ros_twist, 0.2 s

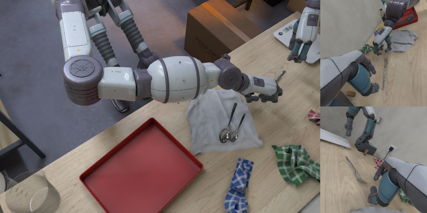R 846 163 888, 19 24 -95, 63 72 30, 11, tips 24 35 133, 26 80 135, 9 54 93. L 780 352 977, 1 0 -100, -71 70 -1, 34, tips 21 -31 153, 29 -85 155, 6 -85 155. Base. Camera 1067 -472 1790, -41 29 -87, 58 81 0

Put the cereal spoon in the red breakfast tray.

right_twist: {linear: {x: 0.018, y: -0.071, z: 0.041}, angular: {x: -0.20, y: 0.17, z: -0.19}}
right_gripper: {position: 0.013}
right_thumb: {thumb_x: 0.000, thumb_y: -0.026, thumb_z: 0.001}
right_index: {index_x: 0.003, index_y: -0.016, index_z: 0.000}
right_middle: {middle_x: 0.000, middle_y: 0.000, middle_z: 0.004}
left_twist: {linear: {x: 0.000, y: 0.000, z: 0.000}, angular: {x: 0.00, y: 0.00, z: 0.00}}
left_gripper: {position: 0.034}
left_thumb: {thumb_x: 0.000, thumb_y: 0.000, thumb_z: 0.000}
left_index: {index_x: 0.000, index_y: 0.000, index_z: 0.000}
left_middle: {middle_x: 0.000, middle_y: 0.000, middle_z: 0.000}
cmd_vel: {linear: {x: 0.000, y: 0.000}, angular: {z: 0.00}}
